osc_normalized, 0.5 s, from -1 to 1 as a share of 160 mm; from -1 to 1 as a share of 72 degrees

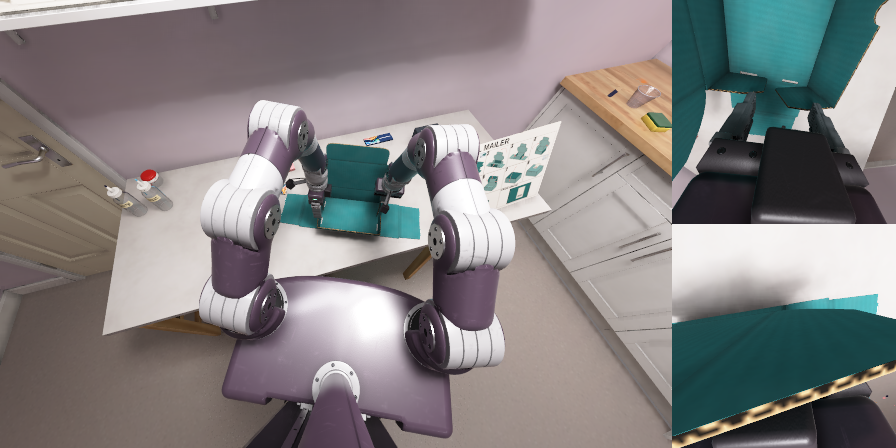R 540 -95 89, 27 6 -96, 2 -100 -6, 0. L 463 138 97, -2 0 -100, -100 -2 2, 76. Base. Camera 3 9 844, 46 7 -88, 14 -99 0

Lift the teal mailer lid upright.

[-0.003, 0.000, 0.002, 0.000, 0.000, 0.000, 1.00, 0.145, -0.002, -0.080, 0.000, 0.000, 0.000, -0.61, 0.000, 0.000, 0.000]
